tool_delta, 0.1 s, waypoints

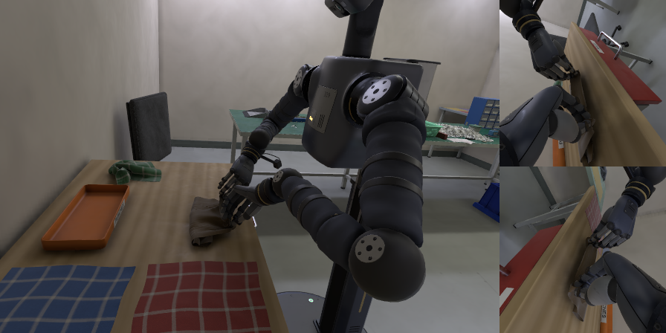R -27 441 864, -55 83 -9, 9 -5 -100, 0, tips 15 38 125, 21 51 126, 4 49 126, -12 47 122, -28 49 109. L -4 440 715, -55 83 -9, 22 5 -97, 0, tips 16 -40 123, 21 -55 125, 4 -55 124, -13 -50 122, -28 -52 109. Base. Camera 1279, 3 36 93, 100 -9 0

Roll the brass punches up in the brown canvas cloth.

R507498507500497500500t502519493i499490496m501494497r500500500l500500500 L507501507500497500499t501491496i499508497m500502499r500499500l500500500 B499500500
